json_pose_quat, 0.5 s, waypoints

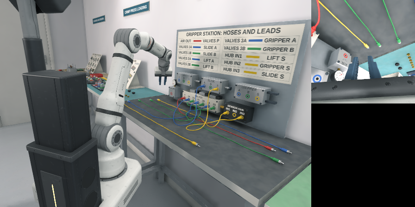R 686 -34 161, 46 19 -87, -38 92 0, 21. Base. Camera -528 -422 408, 90 32 -30, 34 -94 2
{"arm": {"position": [0.686, -0.034, 0.161], "rotation": [0.251, -0.190, 0.948, 0.049], "gripper": 0.021}, "base": [0.000, 0.000, 0.000]}

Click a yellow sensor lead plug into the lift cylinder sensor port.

{"arm": {"position": [0.763, 0.013, 0.098], "rotation": [0.241, -0.357, 0.897, 0.095]}}
